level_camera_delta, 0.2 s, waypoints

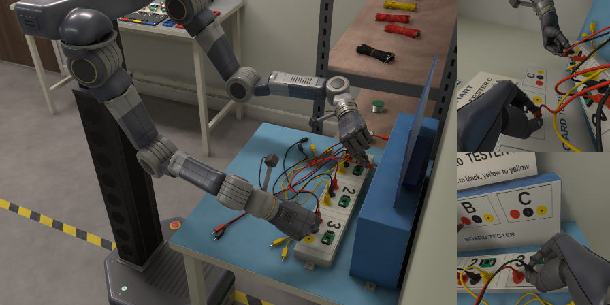R 168 824 829, 47 70 54, 74 2 -67, 1, tips 16 35 124, 16 57 126, 6 45 63, -10 43 56, -22 41 51. L 320 760 964, 48 64 -60, 43 42 80, 0, tips 16 -36 124, 16 -58 127, 7 -45 63, -10 -43 56, -22 -42 51. Base. Camera 896, -3 59 81, 100 5 0

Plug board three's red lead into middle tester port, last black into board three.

R500500500500500500499t500508497i501491497m500500500r500500500l501499501 L500500500500500500499t501490497i501511497r500500500l500500501
